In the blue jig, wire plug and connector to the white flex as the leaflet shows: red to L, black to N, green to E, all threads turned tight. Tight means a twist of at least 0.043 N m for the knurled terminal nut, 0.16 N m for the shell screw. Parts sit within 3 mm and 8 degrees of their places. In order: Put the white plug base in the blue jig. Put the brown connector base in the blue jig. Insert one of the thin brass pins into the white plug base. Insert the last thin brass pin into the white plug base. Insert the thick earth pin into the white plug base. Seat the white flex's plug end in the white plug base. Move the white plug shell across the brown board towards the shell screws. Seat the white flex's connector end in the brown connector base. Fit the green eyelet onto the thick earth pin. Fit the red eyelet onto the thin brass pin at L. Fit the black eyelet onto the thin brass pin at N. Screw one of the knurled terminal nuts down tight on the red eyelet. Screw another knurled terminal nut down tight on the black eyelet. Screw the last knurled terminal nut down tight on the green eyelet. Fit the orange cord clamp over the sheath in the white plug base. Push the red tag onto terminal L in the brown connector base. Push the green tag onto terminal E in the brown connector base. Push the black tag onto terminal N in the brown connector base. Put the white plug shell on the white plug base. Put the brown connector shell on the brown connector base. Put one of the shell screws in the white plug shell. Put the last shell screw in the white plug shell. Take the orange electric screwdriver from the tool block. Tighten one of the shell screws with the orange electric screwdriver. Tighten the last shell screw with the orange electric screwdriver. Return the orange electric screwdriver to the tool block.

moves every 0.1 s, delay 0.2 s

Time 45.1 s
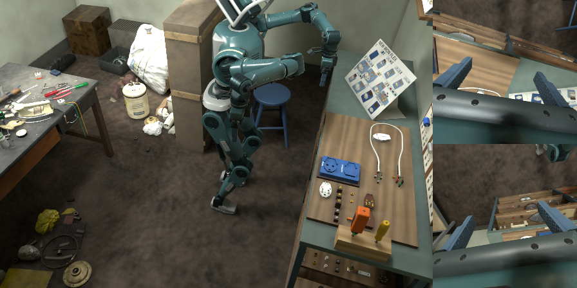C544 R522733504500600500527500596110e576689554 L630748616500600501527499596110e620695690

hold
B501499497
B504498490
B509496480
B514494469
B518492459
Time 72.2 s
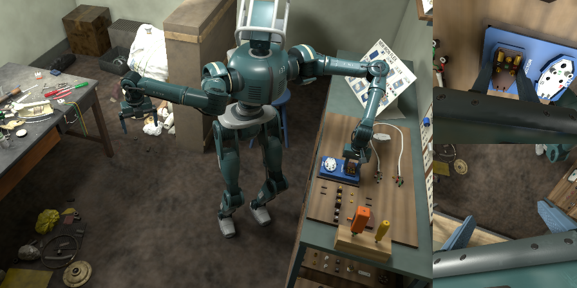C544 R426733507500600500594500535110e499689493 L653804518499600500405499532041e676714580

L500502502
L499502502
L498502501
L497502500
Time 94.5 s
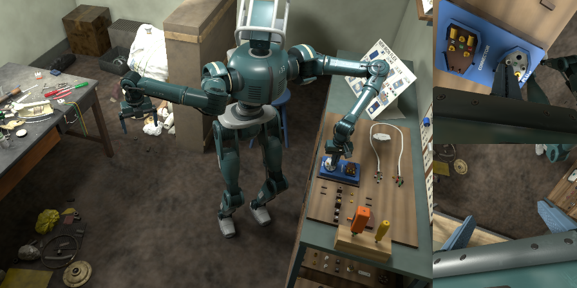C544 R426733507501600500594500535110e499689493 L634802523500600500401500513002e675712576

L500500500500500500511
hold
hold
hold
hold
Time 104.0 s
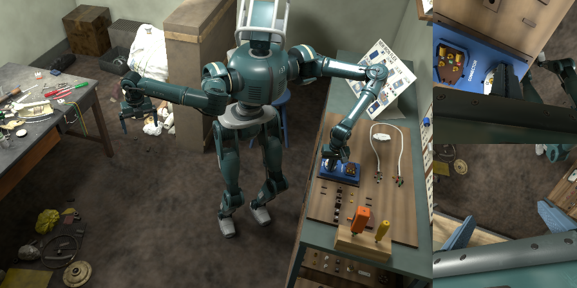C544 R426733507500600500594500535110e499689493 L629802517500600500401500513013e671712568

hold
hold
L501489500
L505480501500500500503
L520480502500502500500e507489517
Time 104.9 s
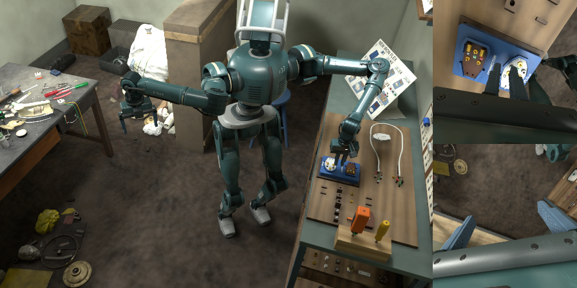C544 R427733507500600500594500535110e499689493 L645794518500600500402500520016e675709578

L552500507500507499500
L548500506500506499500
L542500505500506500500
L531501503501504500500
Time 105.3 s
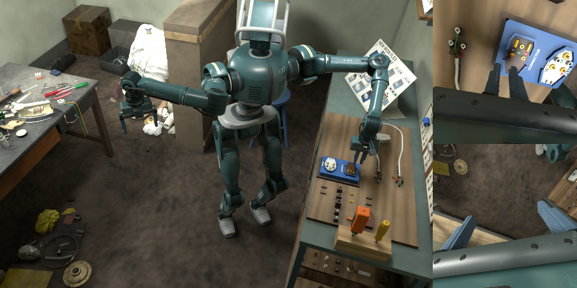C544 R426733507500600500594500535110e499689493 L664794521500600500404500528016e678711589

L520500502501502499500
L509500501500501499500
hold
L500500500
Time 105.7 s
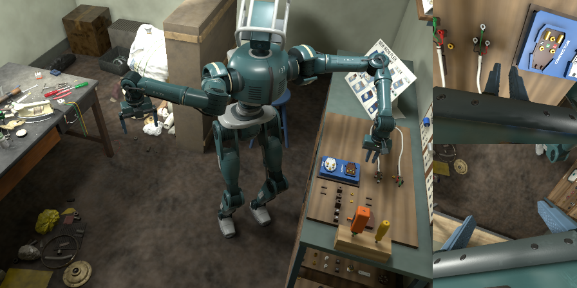C544 R426733507500600500594500535110e499689493 L673794522500600500405500532016e679712591

hold
L501500500
L508502501
L516504503
L523508504
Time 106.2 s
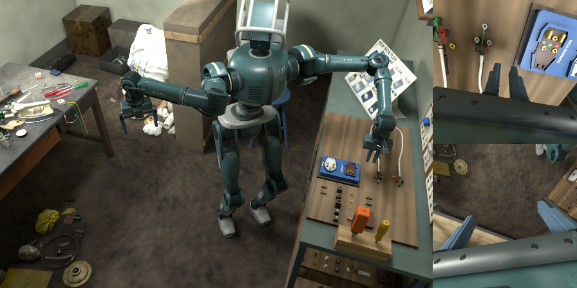C544 R426733507500600500594500535110e499689493 L674795522500600500405500532016e679712592

L527511504
L525515504
L520517503
L512515502
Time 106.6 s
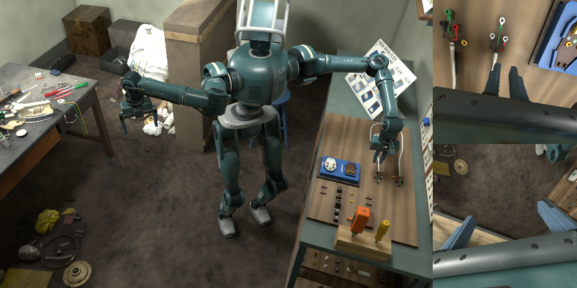C544 R426733507500600500594500535110e499689493 L685799524500600500405500532016e679714592

L507511501
L503506501
L501502500
hold
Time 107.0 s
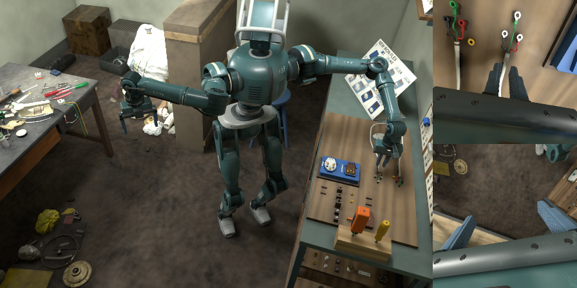C544 R426733507500600500594500535110e499689493 L688804524500600500405500532016e679717591

hold
L499506500
L499512499
L499514499
L500511499
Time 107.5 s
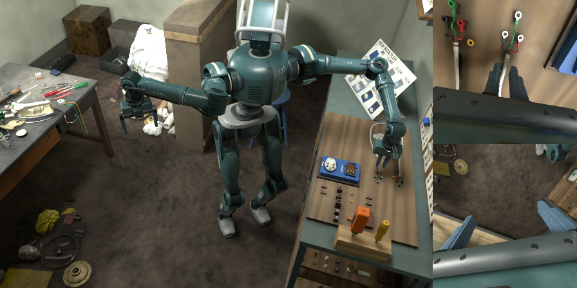C544 R426733507500600500594500535110e499689493 L688807524500600500405500532016e679717591

L500507500
hold
hold
L500500500500500500484
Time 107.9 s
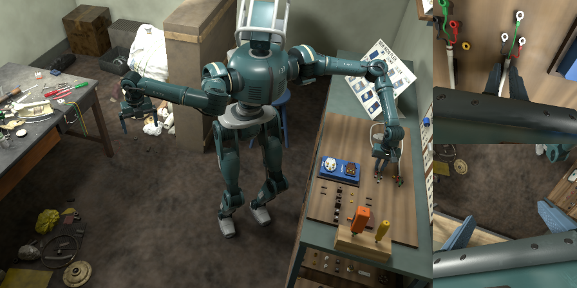C544 R426733507500600500594500535110e499689493 L688810524500600500405500532016e679719589

hold
hold
hold
hold
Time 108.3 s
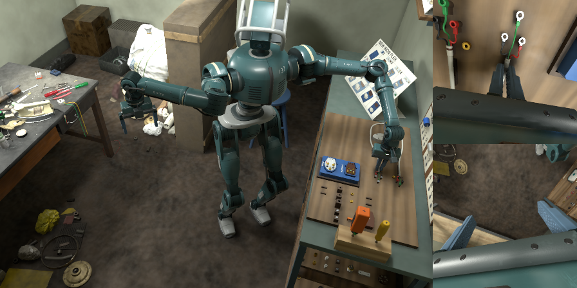C544 R426733507500600500594500535110e499689493 L688810524500600500405500532007e679719589

hold
L500489500
L500478500
L499466500
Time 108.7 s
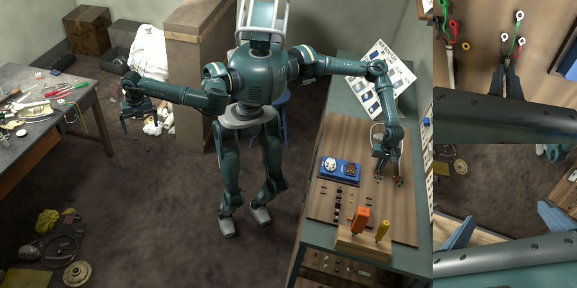C544 R426733507500600500594500535110e499689493 L688808524500600500405500532007e679718590

L496461501
L486463503
L473469506
L460482508
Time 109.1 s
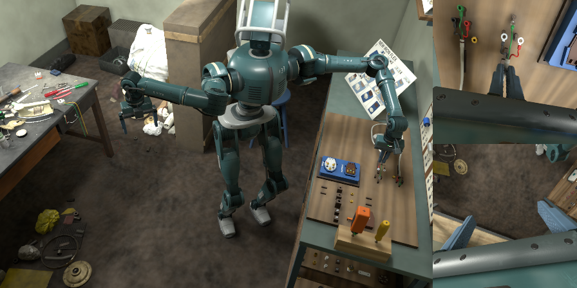C544 R426733507500600500594500535110e499689493 L686793524500600500405500532007e680714595

L452493510
L449500510
L449500510
L448500510
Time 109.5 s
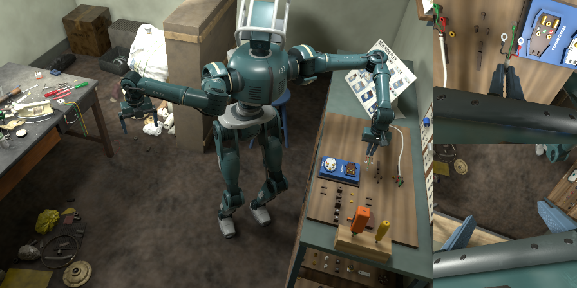C544 R426733507500600500594500535110e499689493 L667789528501600500405501532007e680712599

L448500510e498495488
L450501509
L454501508
L466505507
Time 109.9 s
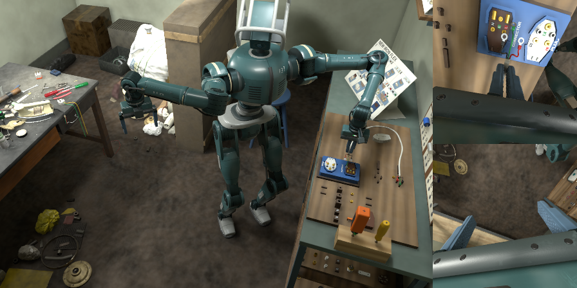C544 R426733507500600500594500535110e499689493 L643789533501600500405501532007e679711595

L479508504
L490510502
L496510501
L500507500
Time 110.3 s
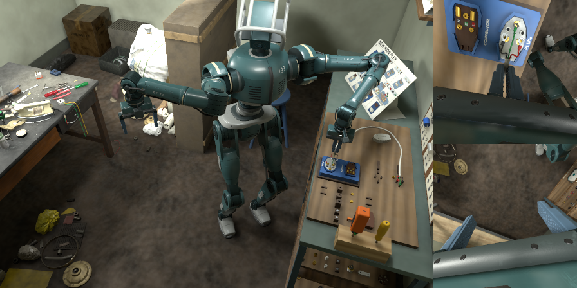C544 R426733507500600500594500535110e499689493 L635791534500600500405500532007e679711590

hold
hold
hold
L499502501500499500500
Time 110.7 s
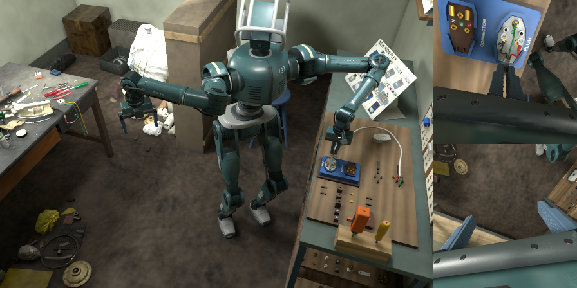C544 R426733507500600500594500535110e499689493 L635793534500600500405500532007e679712589

L499505502
L500508503
L501508503
L501507504
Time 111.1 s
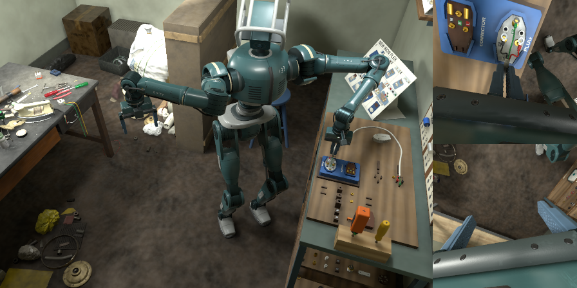C544 R426733507500600500594500535110e499689493 L635796535500600500405500532007e679713589

L501505504
L501504505
L502503504
L502503503
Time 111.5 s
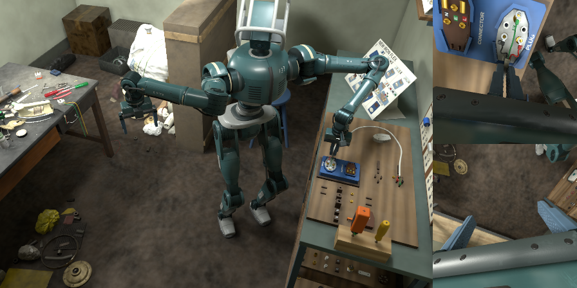C544 R426733507500600500594500535110e499689493 L635798537500600500405500532007e679714591

hold
L500501500
L499500499
L499501499
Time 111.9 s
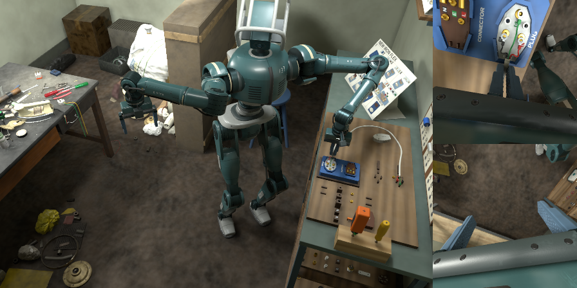C544 R426733507500600500594500535110e499689493 L635798538500600500405500532007e679715591

L499501499
L499501499
L499502499
L500504500
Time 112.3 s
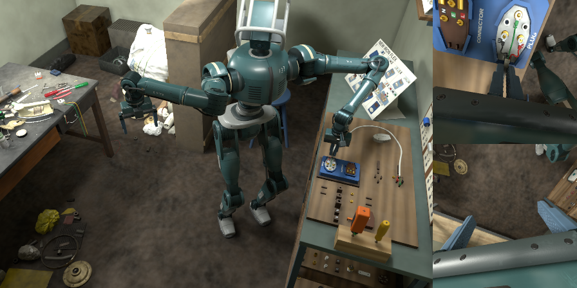C544 R426733507500600500594500535110e499689493 L635799537500600500405500532007e679715591

L500505500
L500506500
L500505500
L500503501e500497499
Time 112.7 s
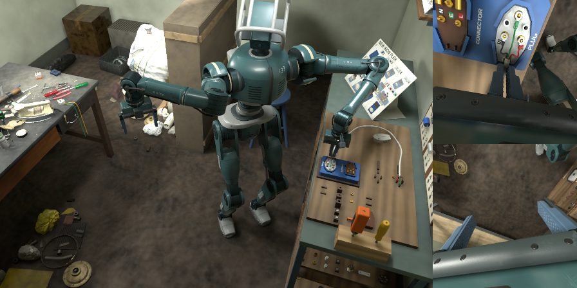C544 R426733507500600500594500535110e499689493 L635801537500600500405500532007e679715590

hold
hold
L500500500
L500500500500500500513
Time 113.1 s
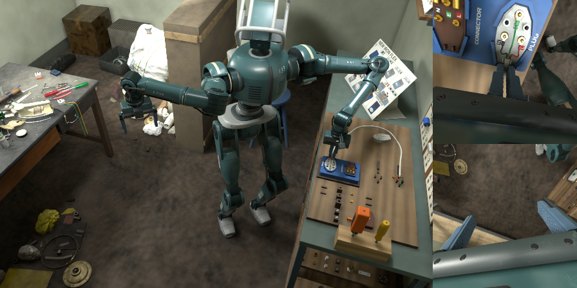C544 R426733507500600500594500535110e499689493 L635802537500600500405500532007e679715589

hold
hold
hold
hold
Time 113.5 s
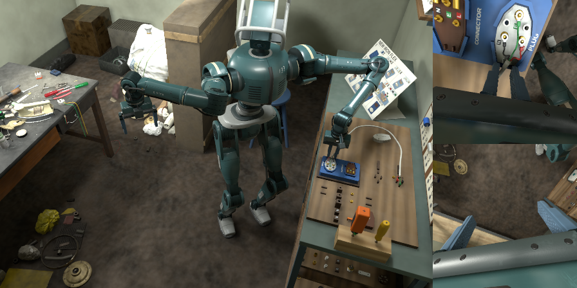C544 R426733507500600500594500535110e499689493 L635802537500600500405500532020e679715589

hold
L500496500
L500493500
L501493499
L501495498500501500500
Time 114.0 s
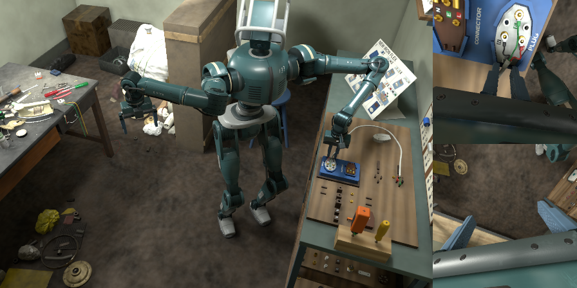C544 R426733507500600500594500535110e499689493 L635801537500600500405500532020e679714590

hold
L500499499
hold
hold
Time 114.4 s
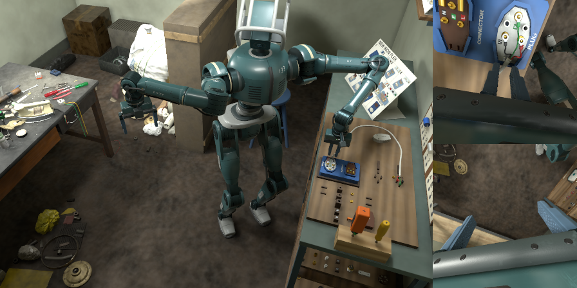C544 R426733507500600500594500535110e499689493 L635799537500600500405500532020e679714590

L503499503500509500500
L506498506500518500500
L506499508500520500500
L505502507500518500500
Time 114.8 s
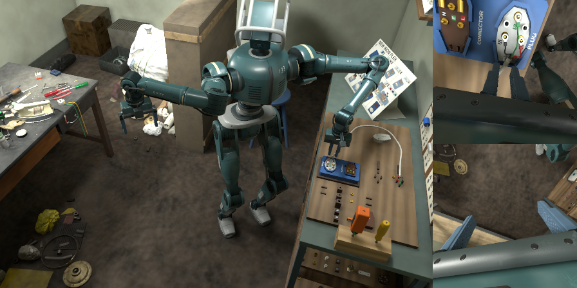C544 R426733507500600500594500535110e499689493 L636799538500600500409500540020e679714592

L504507504500511500500
L502510502
L501511500e500507498
L500510500e500510499
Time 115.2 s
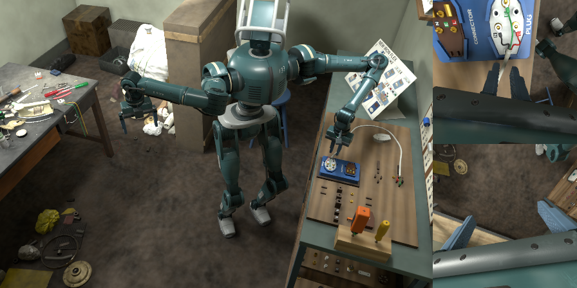C544 R426733507500600500594500535110e499689493 L638800540500600500419500559020e680715595

L500506500e500505499
L500502500500500500480e500502500
hold
hold
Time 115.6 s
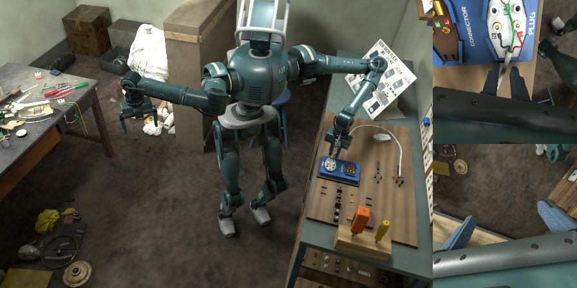C544 R426733507500600500594500535110e499689493 L638803540500600500419500558019e680717594

hold
hold
hold
L500493500
